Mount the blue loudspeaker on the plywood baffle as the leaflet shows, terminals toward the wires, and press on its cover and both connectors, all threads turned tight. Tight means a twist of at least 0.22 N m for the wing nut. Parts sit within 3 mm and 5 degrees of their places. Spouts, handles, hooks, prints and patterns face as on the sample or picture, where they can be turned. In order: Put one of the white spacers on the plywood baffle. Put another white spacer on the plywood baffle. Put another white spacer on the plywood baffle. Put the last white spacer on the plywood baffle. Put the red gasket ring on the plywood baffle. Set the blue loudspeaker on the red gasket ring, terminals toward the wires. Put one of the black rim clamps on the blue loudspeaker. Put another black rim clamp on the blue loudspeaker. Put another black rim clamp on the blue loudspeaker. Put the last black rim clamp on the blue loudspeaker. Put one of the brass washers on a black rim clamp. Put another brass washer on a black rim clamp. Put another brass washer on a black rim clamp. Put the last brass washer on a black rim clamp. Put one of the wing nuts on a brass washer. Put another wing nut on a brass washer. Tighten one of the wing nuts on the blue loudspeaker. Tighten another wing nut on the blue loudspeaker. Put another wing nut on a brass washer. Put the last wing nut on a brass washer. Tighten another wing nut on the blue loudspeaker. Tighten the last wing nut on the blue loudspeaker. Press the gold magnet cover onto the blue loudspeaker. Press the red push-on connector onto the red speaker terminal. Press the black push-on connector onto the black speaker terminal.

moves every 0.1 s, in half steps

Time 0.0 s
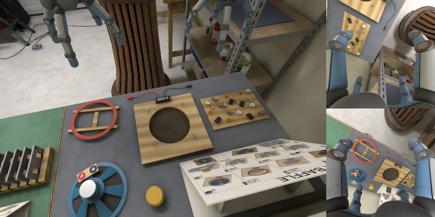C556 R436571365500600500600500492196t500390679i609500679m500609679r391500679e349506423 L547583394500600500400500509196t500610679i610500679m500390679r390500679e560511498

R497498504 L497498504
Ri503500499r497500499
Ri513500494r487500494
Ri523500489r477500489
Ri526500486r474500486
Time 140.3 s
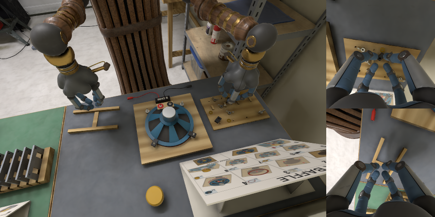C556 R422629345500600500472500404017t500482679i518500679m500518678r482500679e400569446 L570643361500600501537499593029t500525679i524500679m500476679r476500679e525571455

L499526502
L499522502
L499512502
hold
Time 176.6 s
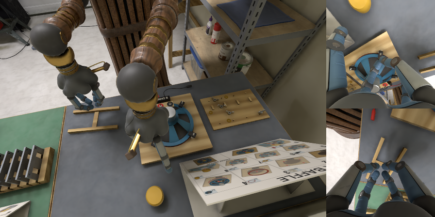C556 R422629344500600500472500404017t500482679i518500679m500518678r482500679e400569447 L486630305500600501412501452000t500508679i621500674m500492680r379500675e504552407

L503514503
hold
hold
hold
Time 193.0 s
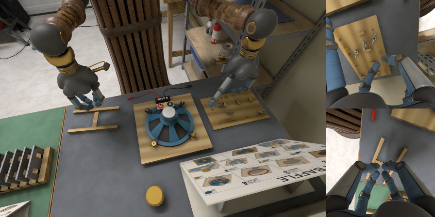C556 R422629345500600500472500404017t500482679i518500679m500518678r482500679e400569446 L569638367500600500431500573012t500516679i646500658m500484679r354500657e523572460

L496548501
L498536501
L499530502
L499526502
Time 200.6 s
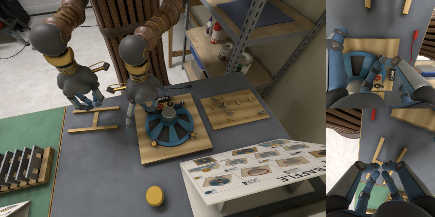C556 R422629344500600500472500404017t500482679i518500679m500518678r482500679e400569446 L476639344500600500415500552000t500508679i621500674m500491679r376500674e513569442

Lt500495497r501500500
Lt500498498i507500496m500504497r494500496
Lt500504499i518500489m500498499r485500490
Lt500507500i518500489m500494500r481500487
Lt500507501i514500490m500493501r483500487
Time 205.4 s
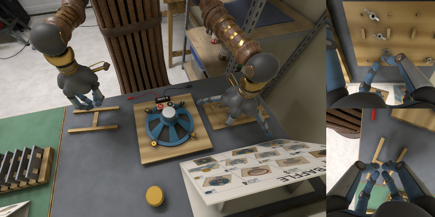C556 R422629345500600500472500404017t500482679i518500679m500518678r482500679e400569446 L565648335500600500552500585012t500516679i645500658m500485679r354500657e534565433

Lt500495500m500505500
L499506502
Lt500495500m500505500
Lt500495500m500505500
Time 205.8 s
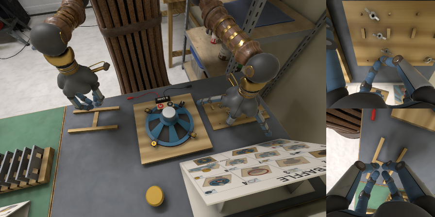C556 R422629345500600500472500404017t500482679i518500679m500518678r482500679e400569446 L565648335500600500552500585001t500510679i645500658m500490679r354500657e534565433

Lt500495500m500505500
Lt500498499m500503499r501500501
Lt500494497i494500505m500508496r506500505
Li492500506m500509495r507500506
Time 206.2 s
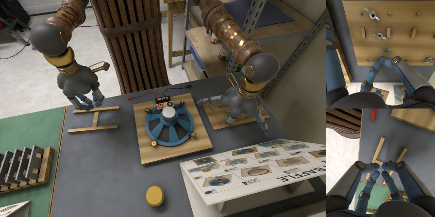C556 R422629345500600500472500404017t500482679i518500679m500518678r482500679e400569446 L565648334500600500552500585000t500508679i643500660m500492679r357500660e534565433

Lt500493497i492500506r508500506
Li492500506r508500506
Li492500505r508500506
Li492500505r508500505
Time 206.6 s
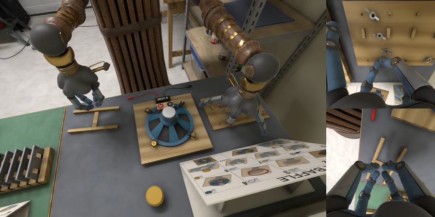C556 R422629345500600500472500404017t500482679i518500679m500518678r482500679e400569446 L565648335500600500552500585000t500508679i632500667m500492679r366500667e534565433

Li492500505r508500505
L499500504r508500505
L499492504i495500503r508500505
L499482504i495500503
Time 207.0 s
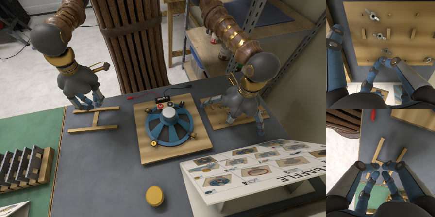C556 R422629344500600500472500404017t500482679i518500679m500518678r482500679e400569446 L565647335500600501552500585000t500508679i626500672m500491679r376500673e534565433

L499474504i495500503
L499474504
L499480502
L499486502
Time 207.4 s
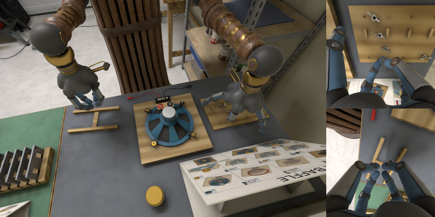C556 R422629345500600500472500404017t500482679i518500679m500518678r482500679e400569446 L565643335500600500552500585000t500508679i622500674m500491679r378500675e534565434

L500490500
hold
L499496502
hold
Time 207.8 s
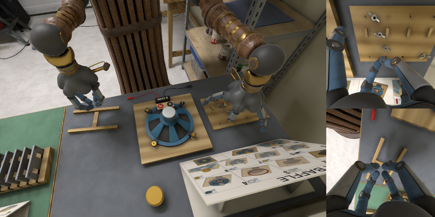C556 R422629344500600500472500404017t500482679i518500679m500518678r482500679e400569446 L565642335500600500552500585000t500508679i621500674m500491679r378500675e534565434

hold
hold
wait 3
L499486502
L497472503
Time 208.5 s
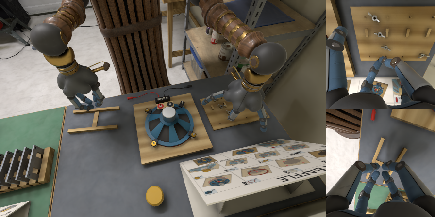C556 R422629344500600500472500404017t500482679i518500679m500518678r482500679e400569446 L565639335500600500552500585000t500508679i621500674m500491679r378500675e534565434

L488470507500496500500
L476472511500492500500
L452476519500486500500
L429480529500480500500
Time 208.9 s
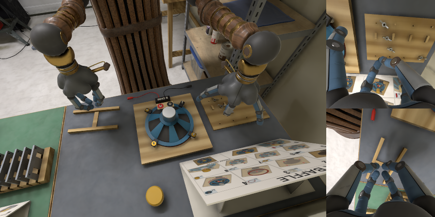C556 R422629344500600500472500404017t500482679i518500679m500518678r482500679e400569446 L557634338500600500545500590000t500508679i621500674m500491679r378500675e531567438

L407484537500472500500
L394484541500468500500
L389488544500468500500
L390492544501468502500
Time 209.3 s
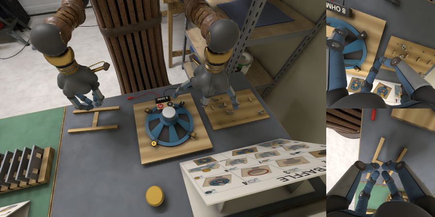C556 R422629345500600500472500404017t500482679i518500679m500518678r482500679e400569446 L533631347501600500522500598000t500508679i621500674m500491679r378500675e523570449

L400498539501470502500
L417502533502474501500
L442504524502482501500
L467504513499490502500
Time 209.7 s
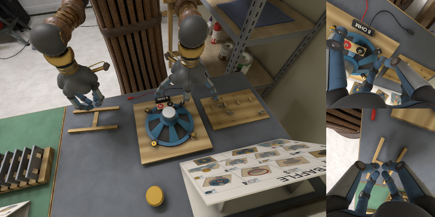C556 R422629344500600500472500404017t500482679i518500679m500518678r482500679e400569446 L517631353501600500504500600000t500508679i621500674m500491679r378500675e519571456

L483504507499496502500
L490502505
hold
L499500504499500502500
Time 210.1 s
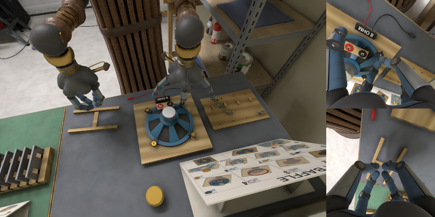C556 R422629344500600500472500404017t500482679i518500679m500518678r482500679e400569446 L515632354500600500503500600000t500508679i621500674m500491679r378500675e518571457

hold
L499498502
hold
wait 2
L501502502
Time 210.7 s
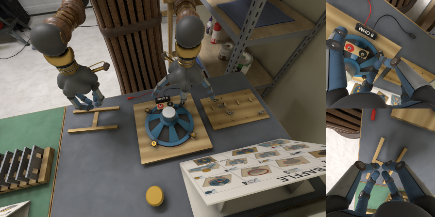C556 R422629344500600500472500404017t500482679i518500679m500518678r482500679e400569446 L515632354499600500503500600000t500508679i621500674m500491679r378500675e518571457

L501506502
L501510502
L500510500
L500510500
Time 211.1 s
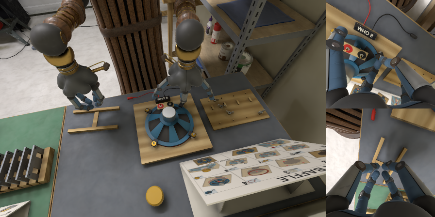C556 R422629344500600500472500404017t500482679i518500679m500518678r482500679e400569446 L515634353499600500503500600000t500508679i621500674m500491679r378500675e518571457

L499508502
L499510502
L501510502
L501510502
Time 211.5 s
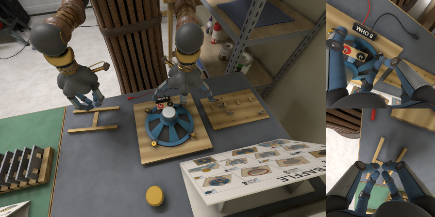C556 R422629344500600500472500404017t500482679i518500679m500518678r482500679e400569446 L515637353499600500503500600000t500508679i621500674m500491679r378500675e518571457

L499510502
L499510502
L499508502
L501506502
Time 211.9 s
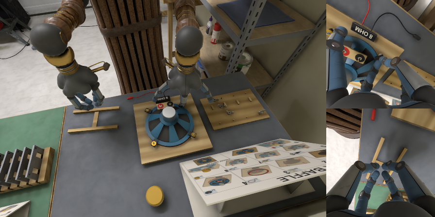C556 R422629345500600500472500404017t500482679i518500679m500518678r482500679e400569446 L515639354499600500503500600000t500508679i621500674m500492679r378500675e518571457

hold
L499498502
hold
hold
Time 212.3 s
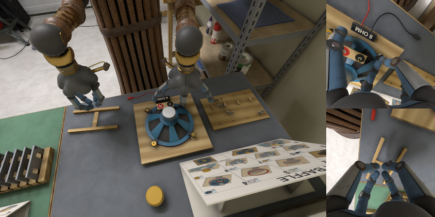C556 R422629344500600500472500404017t500482679i518500679m500518678r482500679e400569446 L515638354499600500503500600000t500508679i621500674m500492679r378500675e518571457

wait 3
L502502501t500490494i504500498m500515491r496500498
L502506501i506500497r494500496
Lt500494495i510500494m500510493r490500494
Lt500502498i515500490m500500497r486500490
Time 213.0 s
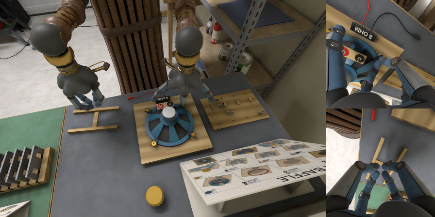C556 R422629345500600500472500404017t500482679i518500679m500518678r482500679e400569446 L515639354499600500503500600000t500507679i627500671m500491679r373500671e518571457

Lt500508500i518500487m500494499r484500489
Lt500508501i515500489m499492501r486500489
L499500502t500508501
Lt500503500m500497501r497500497
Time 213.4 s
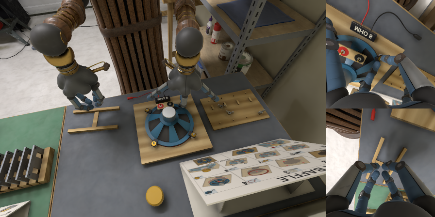C556 R422629344500600500472500404017t500482679i518500679m500518678r482500679e400569446 L515639353499600500503500600012t500516679i646500658m500485679r357500660e518571457

Lt500500499r495500496
L501494502t500499500r497500497
L504480501r497500497
L513462500
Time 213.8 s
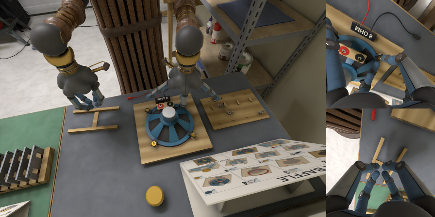C556 R422629345500600500472500404017t500482679i518500679m500518678r482500679e400569446 L515638353499600500503500600012t500516679i646500657m500484679r355500658e518571457

L544452499500504500500
L575450494501508498500
L592458492500510500500
L590468494502510501500
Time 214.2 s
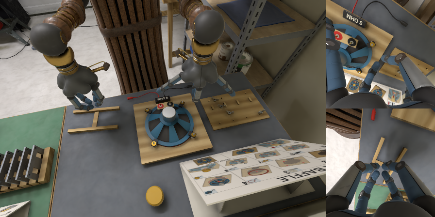C556 R422629344500600500472500404017t500482679i518500679m500518678r482500679e400569446 L530627352500600500509500600012t500516679i646500657m500484679r354500658e520571455

L566480497502506499500
L539488497501504498500
L521494500
L512496502
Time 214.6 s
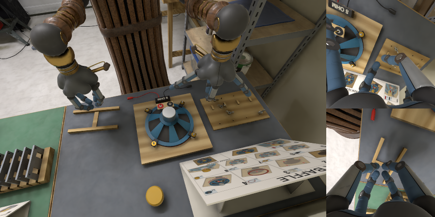C556 R422629344500600500472500404017t500482679i518500679m500518678r482500679e400569446 L540624351500600500512500599012t500516679i646500657m500484679r354500658e523571452

hold
hold
hold
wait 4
Lt500504502i498500502m500495502r502500501
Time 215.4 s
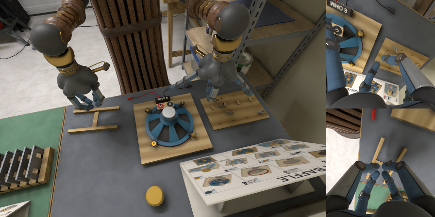C556 R422629344500600500472500404017t500482679i518500679m500518678r482500679e400569446 L541624351500600501512499599012t500516679i646500657m500484679r354500658e523571452

Lt500527508i490500508m500472508r510500508
Lt500559509i477500516m500439508r522500515
Lt500571502i469500518m500420500r530500518
Lt500560494i474500513m500432492r527500514
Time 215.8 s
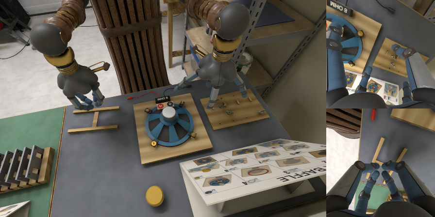C556 R422629344500600500472500404017t500482679i518500679m500518678r482500679e400569446 L541624351500600501512499599121t500571688i626500672m500431688r374500671e523571452

Lt500540491i484500507
Lr507500503
Lt500508497
hold
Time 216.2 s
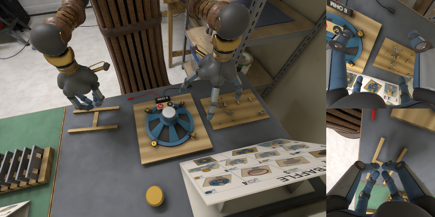C556 R422629344500600500472500404017t500482679i518500679m500518678r482500679e400569446 L541624351500600501512499599196t500610680i610500679m500391679r390500679e523571452

L501498502t500496499i498500500m500501500r502500500
L515498500500502500500t500488500i493500500m500507500r507500500
L532498499500504500500t500488500i488500500m500512500r512500500
L551496497500506500500t500490500i489500500m500511500r511500500
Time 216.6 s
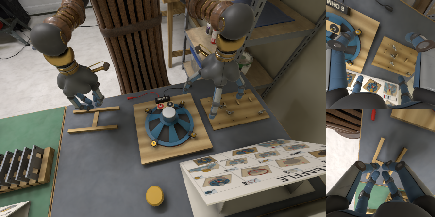C556 R422629345500600500472500404017t500482679i518500679m500518678r482500679e400569446 L544624351500600501514499599182t500599679i602500679m500398679r398500679e523570451

L569496494500508500500t500494500i489500500m500511500r511500500
L581498493500508500500t500496500i489500500m500511500r511500500
L585498494498508499500t500496500i489500500m500511500r511500500
L588498493498510499500t500495500i489500500m500511500r511500500
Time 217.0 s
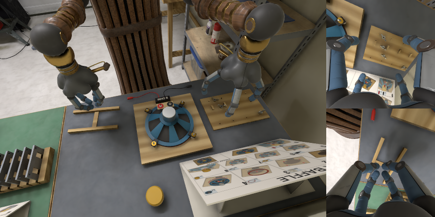C556 R422629344500600500472500404017t500482679i518500679m500518678r482500679e400569446 L562624349500600500520500598161t500592679i588500679m500412679r412500679e528569446

L586500493500510500500t500493500i489500500m500511500r511500500
L584502492501508498500t500492500i489500500m500511500r511500500
L581504493499508498500t500491500i489500500m500511500r511500500
L575506495499508498500t500491500i489500500m500511500r511500500
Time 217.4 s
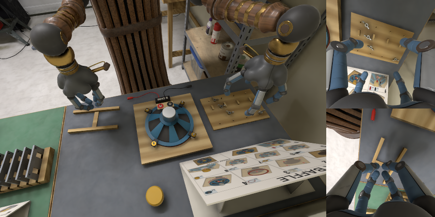C556 R422629344500600500472500404017t500482679i518500679m500518678r482500679e400569446 L581625347499600501528500596138t500583679i575500679m500425679r425500679e535567439

L566506495498506499500t500491500i488500500m500512500r512500500
L557506497500506500500t500491500i488500500m500512500r512500500
L551508497501506498500t500491500i488500500m500512500r512500500
L540508498499504498500t500490500i488500500m500512500r512500500
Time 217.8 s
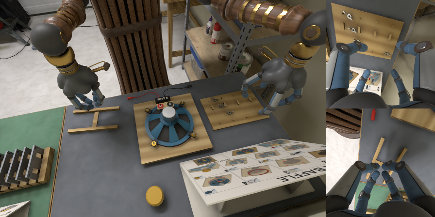C556 R422629345500600500472500404017t500482679i518500679m500518678r482500679e400569446 L595627345499600501532500595113t500571679i561500679m500439679r439500679e541564434

L530506499499504498500t500489500i487500500m500513500r513500500
L519506499t500488500i487500500m500513500r513500500
L513506500t500487500i487500500m500513500r513500500
L508506500500500500500t500487500i487500500m500513500r513500500
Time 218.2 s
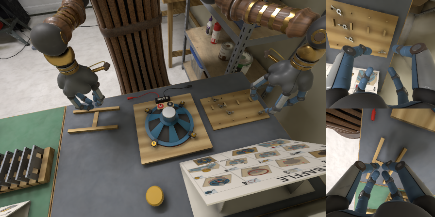C556 R422629345500600500472500404017t500482679i518500679m500518678r482500679e400569446 L600629345500600500534500594083t500557680i546500679m500454679r454500679e543563432

L506504502t500486499i487500499m500513499r513500499
L506502502t500486499i487500499m500513499r513500499
L504502501t500487500i487500500m500513500r513500500
Lt500488500i488500500m500512500r512500500
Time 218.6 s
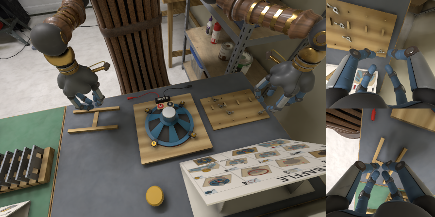C556 R422629345500600500472500404017t500482679i518500679m500518678r482500679e400569446 L601630345500600501534500594050t500539679i531500679m500470679r469500679e544562431

Lt500488500i493500500m500505500r507500500
Lt500487500i494500500m500506500r506500500
L499498502500502500500t500495499i496500498m500504498r504500498
Lt500489494i479500490m500522490r521500490
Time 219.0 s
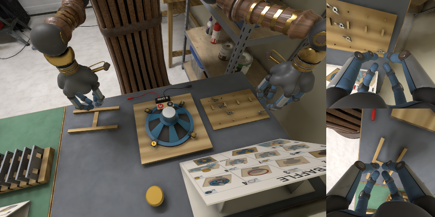C556 R422629345500600500472500404017t500482679i518500679m500518678r482500679e400569446 L601630345500600501535500594028t500525679i522500679m500478679r478500679e544562431

Lt500496500i498500500m500502500r501500500
Lt500491496i489500494m500511494r511500494
Lt500482489i477500483m500523483r523500483
Lt500502502i507500503m500493503r494500503
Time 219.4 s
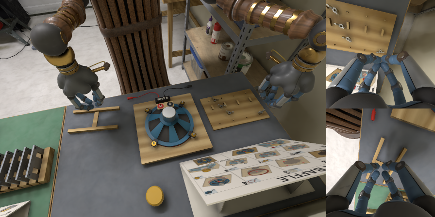C556 R422629345500600500472500404017t500482679i518500679m500518678r482500679e400569446 L602630345500600501535500594005t500514673i510501672m500490673r490501672e544562431

Lt500501502i500499501m500501501r500499501
Lt500506504i506499504m500494504r493499504
L498512501t500503503i507499504m500493504r492499504
L498528501
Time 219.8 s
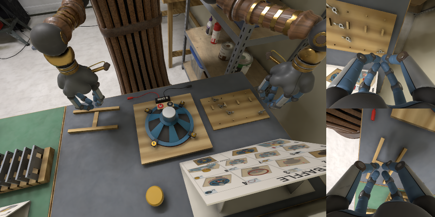C556 R422629345500600500472500404017t500482679i518500679m500518678r482500679e400569446 L601631345500600501535499594015t500519678i515500676m500484677r484500676e544562431

L498544501m500495502
L498554501498502499500i502500501r498500501
L498550501
L499538502
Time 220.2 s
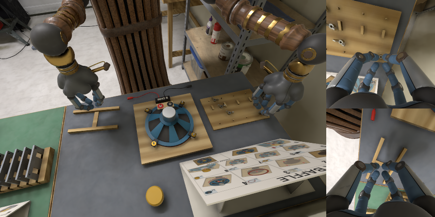C556 R422629345500600500472500404017t500482679i518500679m500518678r482500679e400569446 L601643344500600500536500593021t500520679i520500679m500480679r479500679e544562431

L499530502
L499526502
L497516503
hold
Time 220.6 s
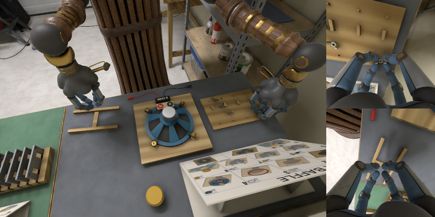C556 R422629345500600500472500404017t500482679i518500679m500518678r482500679e400569446 L601648345500600500536500593021t500520679i520500679m500480679r479500679e545562431

hold
L499500502t500498500i498500500m500502500r502500500
Lt500494500i495500500m500505500r505500500
hold
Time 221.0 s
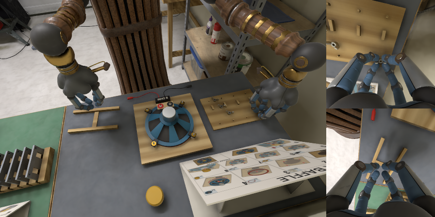C556 R422629345500600500472500404017t500482679i518500679m500518678r482500679e400569446 L601648344500600500536500593016t500516679i518500679m500481679r482500679e545562431

Lt500494500i494500500m500500499r506500500
Lt500499499i497500499m500502499
Lt500496498i495500497m500507497r505500497
Lt500495497i494500496m500510496r506501496
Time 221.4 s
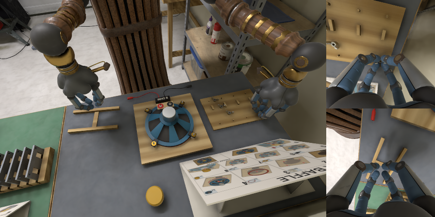C556 R422629345500600500472500404017t500482679i518500679m500518678r482500679e400569446 L601648344500600500536500593012t500514679i514500679m500483679r485499679e545562431

Lm500508496
hold
Lm501505497
Lm501504498
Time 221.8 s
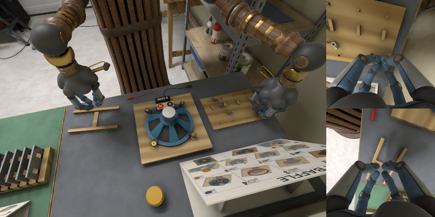C556 R422629345500600500472500404017t500482679i518500679m500518678r482500679e400569446 L601648344500600500536500593009t500514679i514500678m499485677r485500679e545562431

hold
L497486503
L497466503
L499448502i497500498m502502500
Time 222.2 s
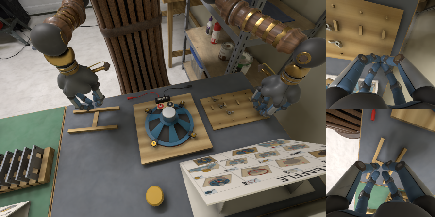C556 R422629344500600500472500404017t500482679i518500679m500518678r482500679e400569446 L601643345500600500536500593009t500513679i514500678m499485677r485499679e544562432

L500438500i496500497m502503499
L498436501t500496497r506502496
L496436501
L481442501502502501500
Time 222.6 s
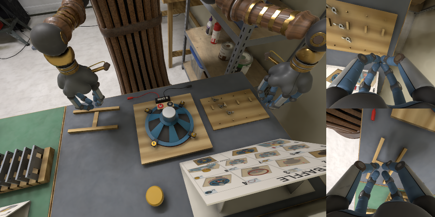C556 R422629345500600500472500404017t500482679i518500679m500518678r482500679e400569446 L600629345500600500536500593009t500513678i514500677m500485678r486499678e544563432

L462448501502504501500
L430464502502506501500
L401476501500510500500
L384484503500512500500
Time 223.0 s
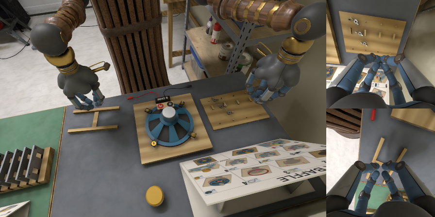C556 R422629345500600500472500404017t500482679i518500679m500518678r482500679e400569446 L583622344501600500542500591009t500513678i514500677m500485678r486499678e538565436

L379486501502512501500
L377486500501512502500
L377488500499514502500i496499499r505503498
L379492501499514502500
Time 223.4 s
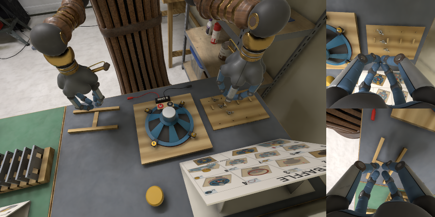C556 R422629344500600500472500404017t500482679i518500679m500518678r482500679e400569446 L556619344501600500551500586009t500513678i514500678m500485678r485499678e529568443

L379494501501512502500
L378498503501512502500
L379500501500512500500
L379504501500512500500
